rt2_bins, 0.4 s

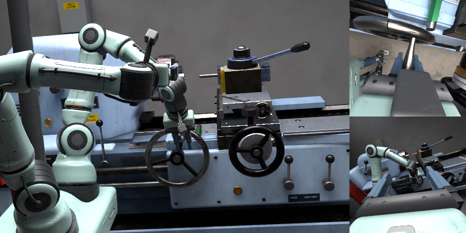R 287 -67 1309, 3 100 -7, 99 -4 -9, 94. L 309 273 991, 4 35 -94, 100 1 5, 28. Camera 452 -1194 1510, -11 96 -27, 99 8 -9

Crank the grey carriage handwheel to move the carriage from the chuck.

0 128 128 128 128 128 128 0 168 131 64 129 111 128 190
